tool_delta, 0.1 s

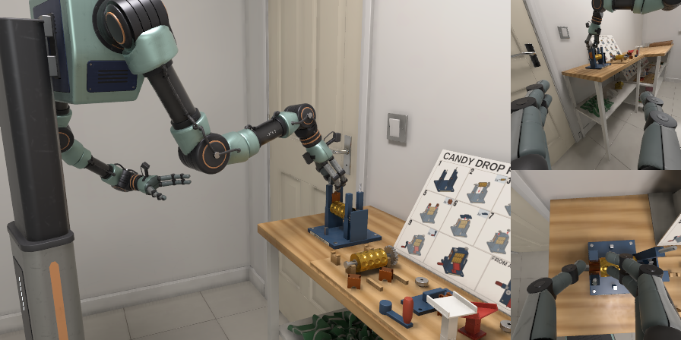R 231 338 1246, 48 86 18, 38 -2 -93, 29, tips 0 -23 145, 12 22 147, -12 23 147. L -288 408 1464, 90 2 -43, -42 19 -89, 126, tips 0 75 145, 12 -74 147, -12 -74 147. Base. Camera 1339, 0 23 97, 100 2 0

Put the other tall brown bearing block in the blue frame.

R520510463500500500503t500499500i500502500m500500500 L500500500 B500500500
